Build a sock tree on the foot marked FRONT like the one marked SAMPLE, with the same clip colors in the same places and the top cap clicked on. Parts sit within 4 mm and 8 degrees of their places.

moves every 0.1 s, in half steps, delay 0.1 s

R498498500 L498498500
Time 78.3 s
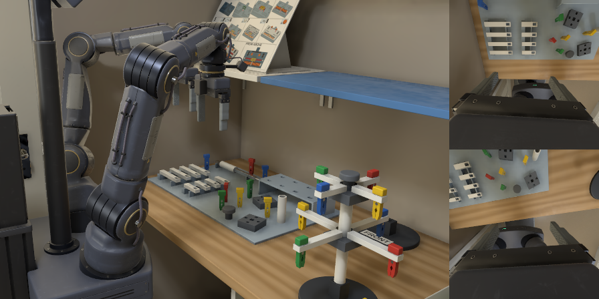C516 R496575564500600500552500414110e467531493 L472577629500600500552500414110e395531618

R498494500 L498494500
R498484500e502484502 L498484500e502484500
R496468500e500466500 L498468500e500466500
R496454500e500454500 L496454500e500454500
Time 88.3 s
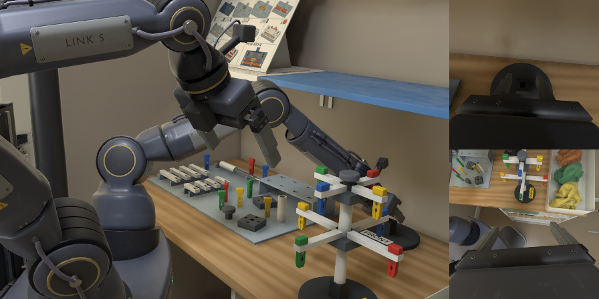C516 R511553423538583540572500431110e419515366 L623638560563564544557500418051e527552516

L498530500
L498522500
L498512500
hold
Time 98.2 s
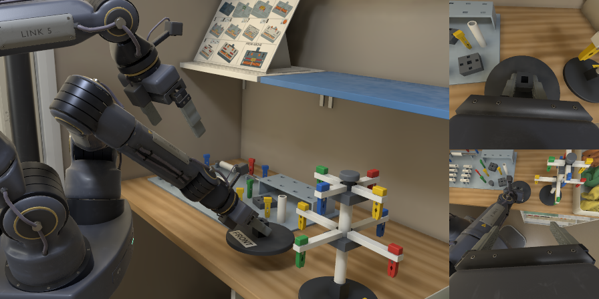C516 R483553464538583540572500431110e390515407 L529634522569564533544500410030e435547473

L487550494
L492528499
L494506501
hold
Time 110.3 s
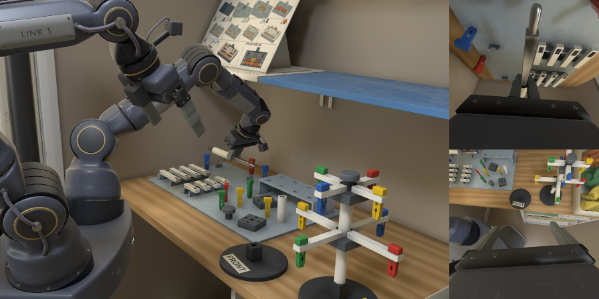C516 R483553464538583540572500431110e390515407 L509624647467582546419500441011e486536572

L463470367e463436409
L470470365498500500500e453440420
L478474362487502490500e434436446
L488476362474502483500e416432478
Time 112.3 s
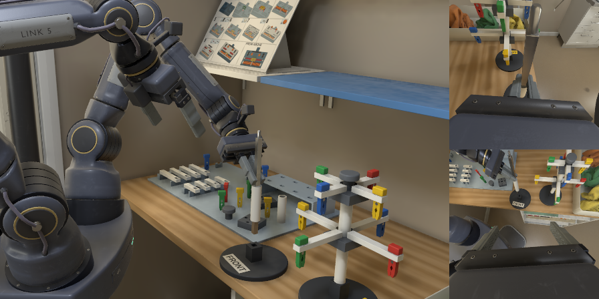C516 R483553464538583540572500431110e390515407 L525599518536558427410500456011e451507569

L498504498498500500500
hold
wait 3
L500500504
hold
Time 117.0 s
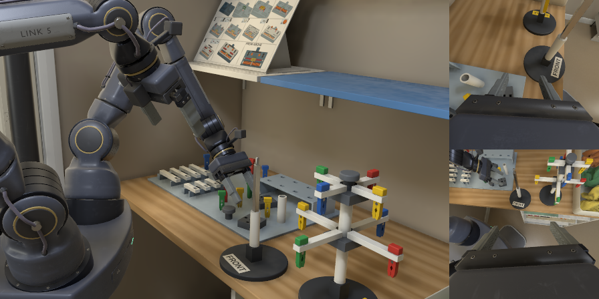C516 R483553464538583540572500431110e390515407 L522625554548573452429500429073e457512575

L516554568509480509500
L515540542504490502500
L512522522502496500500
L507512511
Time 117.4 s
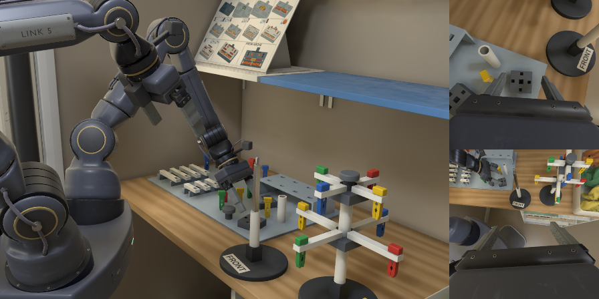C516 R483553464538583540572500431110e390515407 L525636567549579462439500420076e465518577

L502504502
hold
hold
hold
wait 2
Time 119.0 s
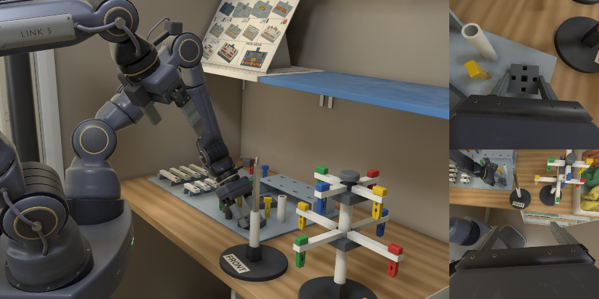C516 R483553464538583540572500431110e390515407 L526648567549579463439500421060e474527581

hold
L498494502
L500470500e486480486
L500440496e467458476
L500404486500504500500e440436465
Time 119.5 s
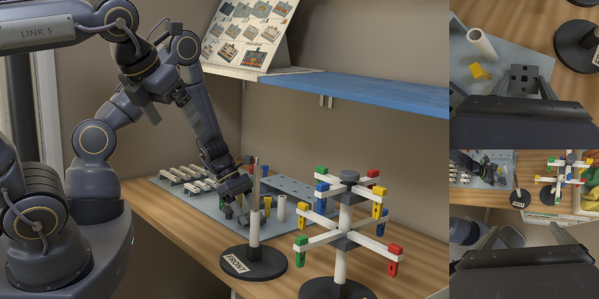C516 R483553464538583540572500431110e390515407 L526644567549579463439500421060e473525580

L497380477500508500500e418428460
L492368463498514500500e408430459
L490370452498522500500e409444465
L490374444500526500500
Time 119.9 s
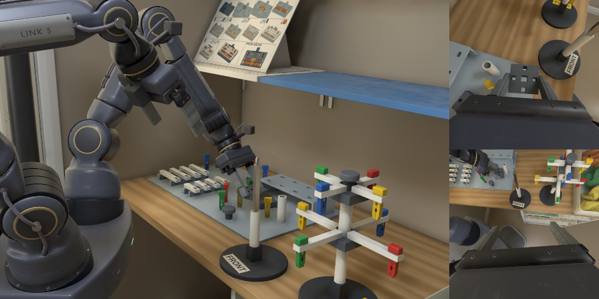C516 R483553464538583540572500431110e390515407 L525619561546579459434500425060e457511573

L489376440500528500500
L488380432500526500500
L489384424500526502500
L490392414500528502500
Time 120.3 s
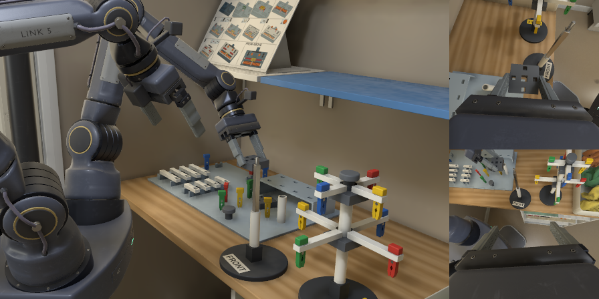C516 R483553464538583540572500431110e390515407 L523594548538579451421500439060e438504570

L493402407500526500500
L498424401498520500500
L502444402498514500500
L505478422498508500500
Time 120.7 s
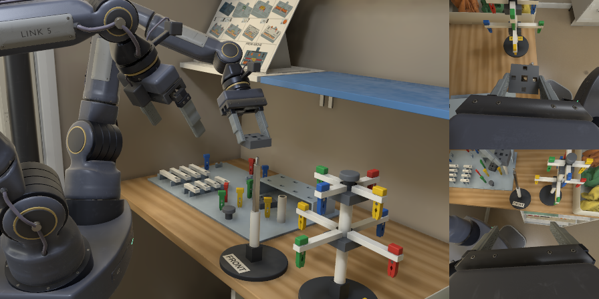C516 R483553464538583540572500431110e390515407 L523576528529579446412500453060e432503569

L505502442
L502514468
L499514490
L498508502
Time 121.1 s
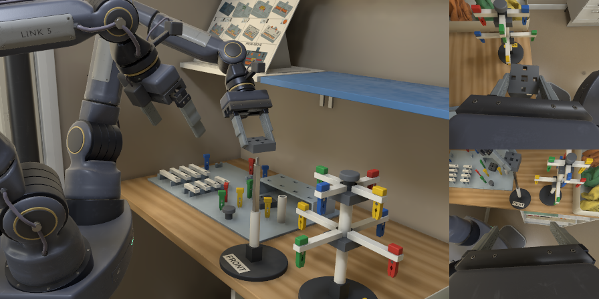C516 R483553464538583540572500431110e390515407 L524576517527579445411500455060e436502565

hold
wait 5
L498500504
L498504504
L498510504
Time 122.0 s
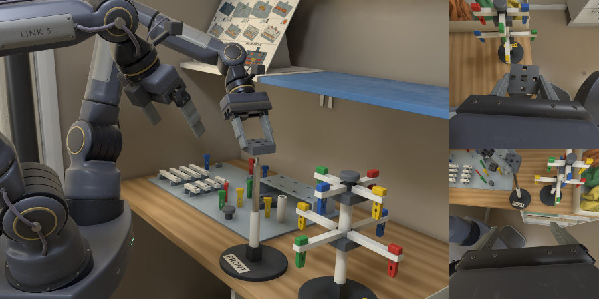C516 R483553464538583540572500431110e390515407 L524577517527579445411500455060e436502565

L498512502
L498510502
L498508502
L498510504
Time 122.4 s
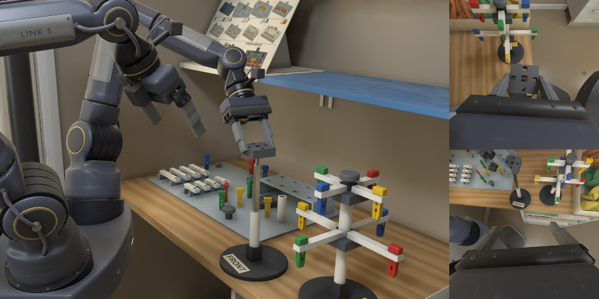C516 R483553464538583540572500431110e390515407 L524579517527579445411500455060e437502565

L498510504
L498510502
L498510502
L498510502
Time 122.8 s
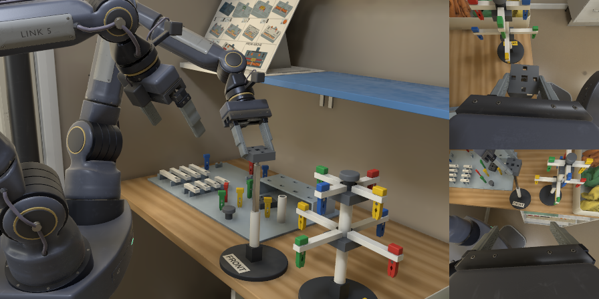C516 R483553464538583540572500431110e390515407 L524582518527579445411500455060e438502565

L498508502e503498490
L498508502
L496510502
L498510504
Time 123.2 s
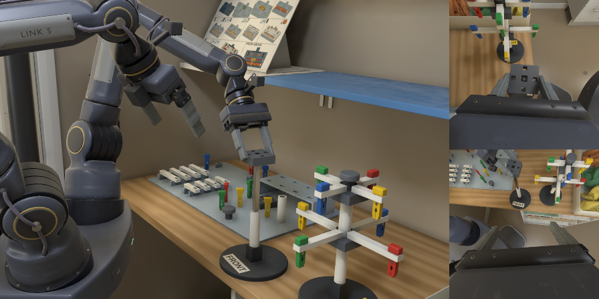C516 R483553464538583540572500431110e390515407 L524584518527579445411500455060e439502564

L498510502
L498510502
L498510502
L498506504
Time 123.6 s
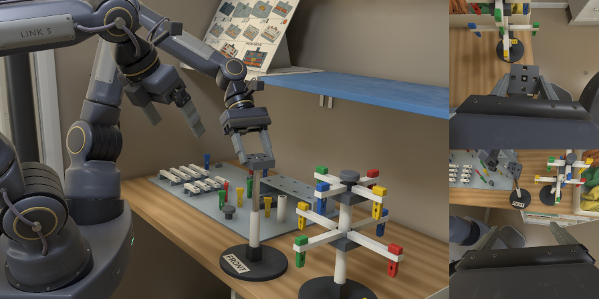C516 R483553464538583540572500431110e390515407 L524586518527579445411500455060e440503563

hold
L498500502
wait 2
L498518502
L498540502
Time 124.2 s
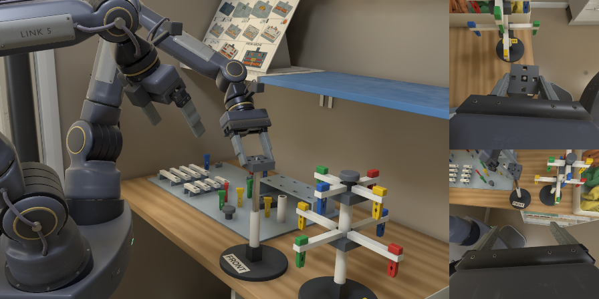C516 R483553464538583540572500431110e390515407 L524587518527579445411500455060e441503563

L498556504
L498560504
L498562502
L498564502
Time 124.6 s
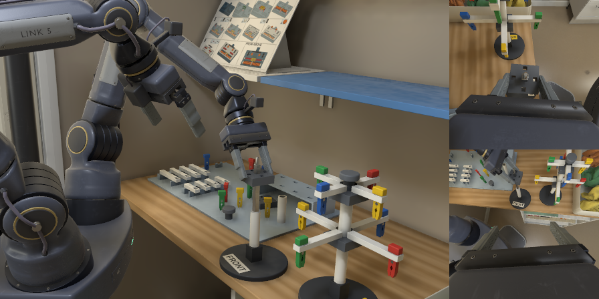C516 R483553464538583540572500431110e390515407 L524597518527579445411500455060e446504562

L498560504
L498558504
L498544502
L498530502500500498510
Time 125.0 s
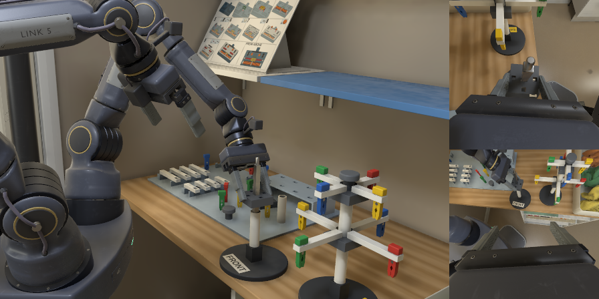C516 R483553464538583540572500431110e390515407 L524610518527579445411500455060e455507561

L498514502
L498504504500500500500
hold
L498498502
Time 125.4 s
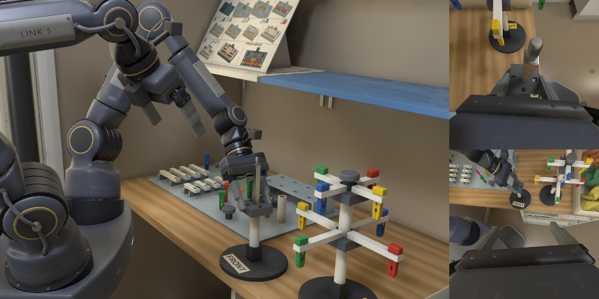C516 R483553464538583540572500431110e390515407 L524615518528579445411500455067e458509562

hold
L498494504
L490476517
L482456534e455482507
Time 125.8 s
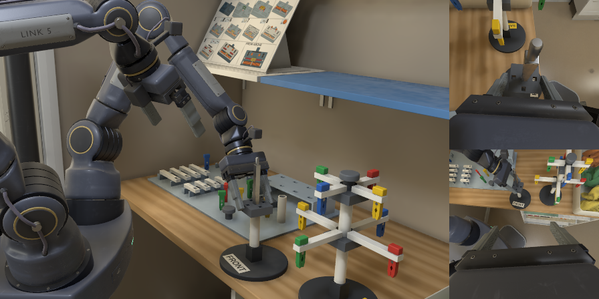C516 R483553464538583540572500431110e390515407 L524614518527579445410500455070e458509562

L472452551
L464458566
L457476592504500502500
L452492613506500503497
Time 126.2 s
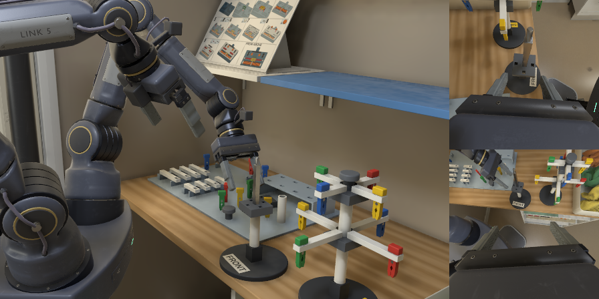C516 R483553464538583540572500431110e390515407 L518605529528579445411500455070e446505566

L449506627511498505500
L450516629515496508500
L454522633521496511500
L458524632525496513486
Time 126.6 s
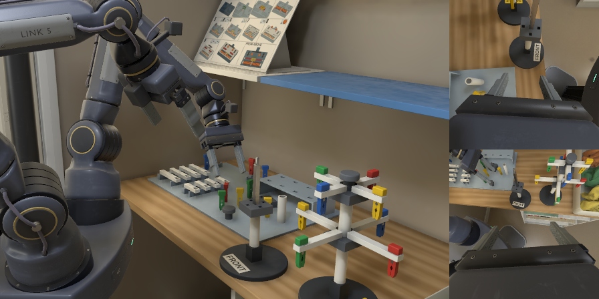C516 R483553464538583540572500431110e390515407 L508606555525584452411500454067e436504572

L460526634526494515500
L462528634524494515492e520504498
L461530638526494515500e534506498
L464528637526496515491e542510501
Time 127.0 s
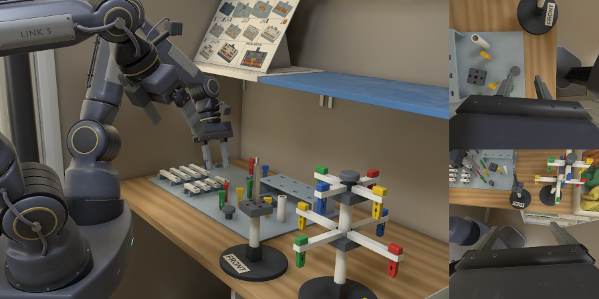C516 R483553464538583540572500431110e390515407 L499612583518593469413500450045e436505574

L466528635525496513500e550514506
L468528637524494515495
L469528639526494515500
L472528638526494515500
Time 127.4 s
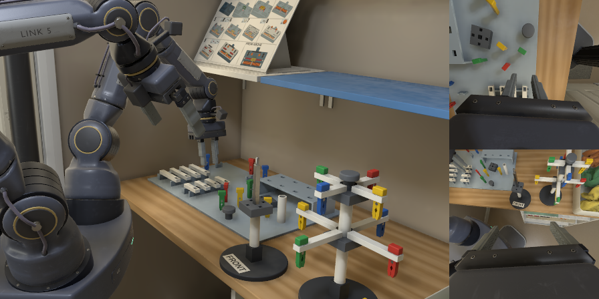C516 R483553464538583540572500431110e390515407 L493617611508599486415499447031e446508575

L472526636524496515500
L472526638524496515500e567548528
L474526638524494515500
L476526636524494515500
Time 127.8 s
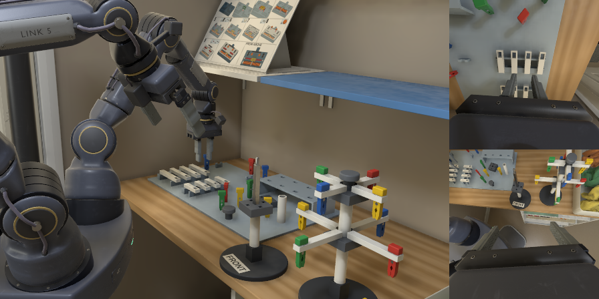C516 R483553464538583540572500431110e390515407 L487623639497600503417499444031e459516581

L476526636521496513500
L477526628515498508500
L478528618511498505500
L480528602e515570558
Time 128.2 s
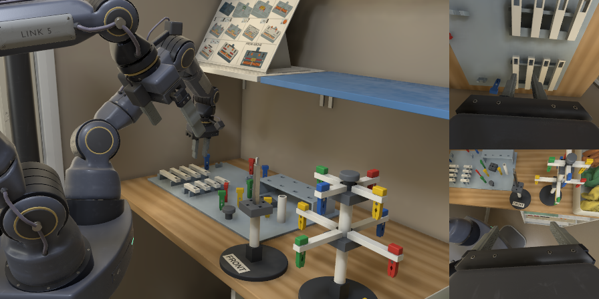C516 R483553464538583540572500431110e390515407 L482628667488598515419499442031e468529591

L481524572e507554545
L482520546e498536534
L487514525
L493508509
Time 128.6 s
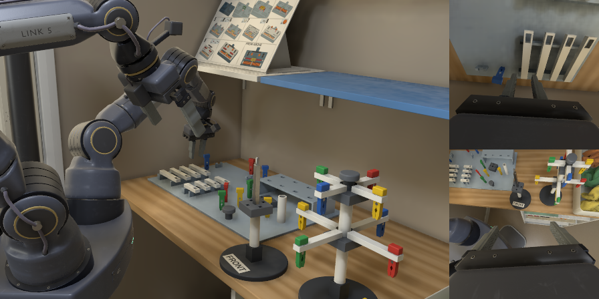C516 R483553465538583540572500431110e390515407 L478633680488598517419500441031e470540602

hold
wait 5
L498500498
hold
hold
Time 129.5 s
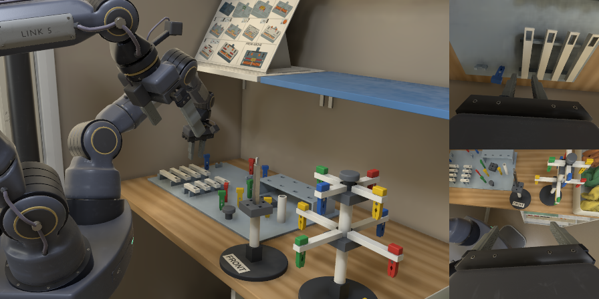C516 R483553465538583540572500431110e390515407 L477634681488598517419500441031e469541603

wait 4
L496516498
L496534498500498502500
L496542498
L498540500
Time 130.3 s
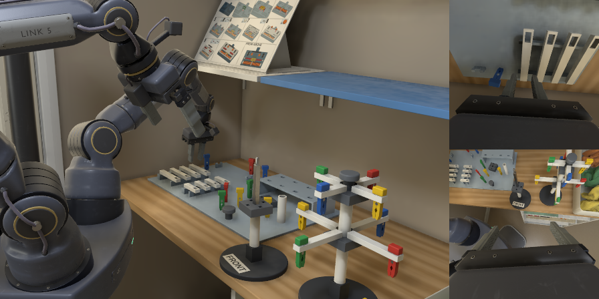C516 R483553465538583540572500431110e390515407 L477638680487598517419500441031e470543603

L496532500
L498524500500500498479
L498512498
hold
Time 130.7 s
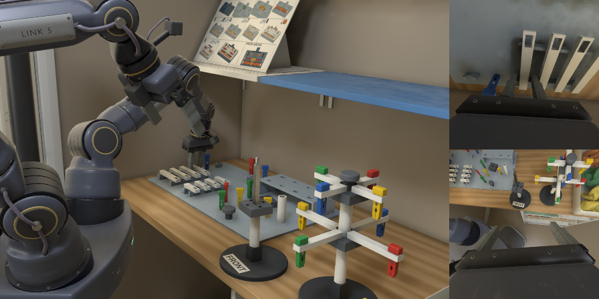C516 R483553465538583540572500431110e390515407 L477645680487598517419500441031e471547605

hold
hold
hold
L498496500
